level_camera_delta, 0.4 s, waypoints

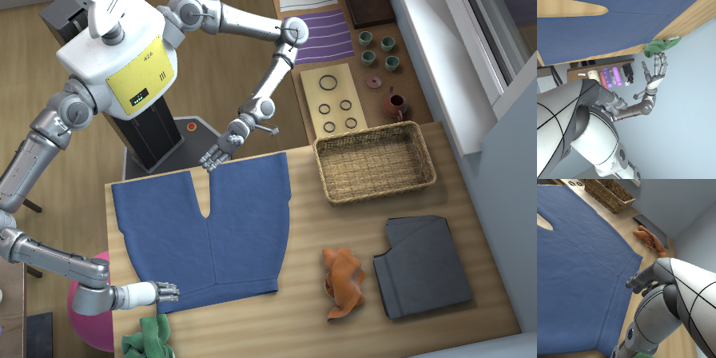R -396 1431 215, 8 100 1, 98 -8 19, 104, tips 9 -10 133, 25 112 135, 6 113 135, -11 113 131. L -192 1254 596, -29 -68 -67, 64 -66 39, 104, tips 9 10 133, 25 -112 135, 6 -113 135, -11 -113 131. Base. Camera 1534, -3 92 38, 100 4 0

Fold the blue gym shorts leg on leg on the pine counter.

R500501499500500500500t500500500i500500500r500500500 L304521429560545537500t500500500m500500500r500500500 B500500500
